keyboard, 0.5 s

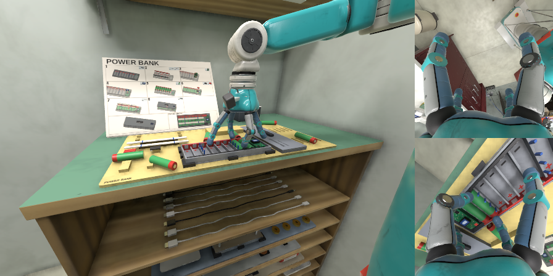R 81 136 356, 0 100 0, -30 0 96, 50, tips 0 -31 123, 77 0 121, 0 32 123, -80 0 120. L -421 -257 -53, 0 100 0, 75 0 66, 126, tips 0 73 123, 73 0 123, 0 -73 123, -73 0 123. Base. Head -41 21. Camera 174, 0 35 94, 100 0 0

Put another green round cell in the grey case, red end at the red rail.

R> z12 thumb 0 -9 1 index 11 0 -8 middle 0 9 1 ring -7 0 -5
